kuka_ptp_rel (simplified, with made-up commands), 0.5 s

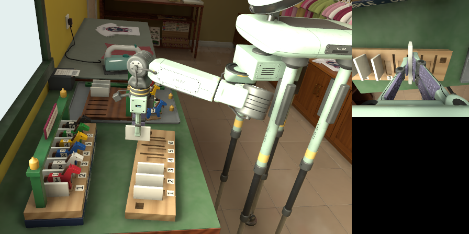R joints -78 109 77 103 68 97 -18, 657 182 960, 0 0 -100, -18 -98 0, 6. Torso joints 603. Base. Camera 756 1027 1524, -23 -83 -50, -97 20 10

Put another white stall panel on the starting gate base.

PTP_REL {A1 -9.20, A2 -3.30, A3 0.23, A4 2.26, A5 2.86, A6 -0.28, A7 8.10}
GRIP(0.0)
